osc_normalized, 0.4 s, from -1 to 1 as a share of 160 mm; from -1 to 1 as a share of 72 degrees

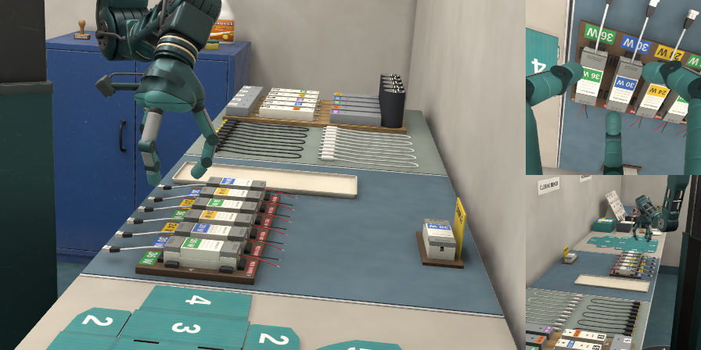R 36 -354 145, 0 -1 -100, 79 62 -1, 65, tips 0 -41 153, 35 20 153, -35 20 153. Base. Camera -401 -1351 462, 49 82 -28, 86 -50 5

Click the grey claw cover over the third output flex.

[0.008, 0.031, 0.094, 0.000, 0.000, 0.000, 0.09, 0.000, 0.000, 0.000, 0.000, 0.000, 0.000, 0.000, 0.000, 0.000, 0.000, 0.000, 0.000]
